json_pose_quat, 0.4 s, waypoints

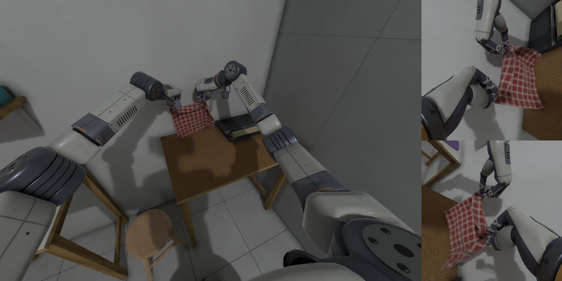R 763 -258 232, 49 2 -87, 45 85 27, 0, tips 15 34 124, 21 47 125, 4 48 126, -13 47 122, -28 49 109. L 762 -123 230, 49 -1 -87, -55 77 -32, 0, tips 16 -40 123, 21 -54 126, 4 -52 124, -12 -48 122, -27 -50 109. Camera 129 -34 521, 71 -31 -63, -40 -92 0
{"right": {"position": [0.763, -0.258, 0.232], "rotation": [0.242, 0.262, 0.931, 0.076], "gripper": 0.000, "thumb": [0.015, 0.034, 0.124], "index": [0.021, 0.047, 0.125], "middle": [0.004, 0.048, 0.126], "ring": [-0.013, 0.047, 0.122], "little": [-0.028, 0.049, 0.109]}, "left": {"position": [0.762, -0.123, 0.230], "rotation": [0.236, -0.323, 0.912, -0.092], "gripper": 0.000, "thumb": [0.016, -0.040, 0.123], "index": [0.021, -0.054, 0.126], "middle": [0.004, -0.052, 0.124], "ring": [-0.012, -0.048, 0.122], "little": [-0.027, -0.050, 0.109]}}

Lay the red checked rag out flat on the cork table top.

{"right": {"position": [0.770, -0.258, 0.231], "rotation": [0.252, 0.258, 0.930, 0.077], "thumb": [0.017, 0.051, 0.118], "index": [0.020, 0.038, 0.120], "middle": [0.005, 0.042, 0.123]}, "left": {"position": [0.770, -0.123, 0.229], "rotation": [0.246, -0.321, 0.909, -0.098], "thumb": [0.016, -0.053, 0.118], "index": [0.020, -0.043, 0.122], "middle": [0.004, -0.050, 0.123]}}
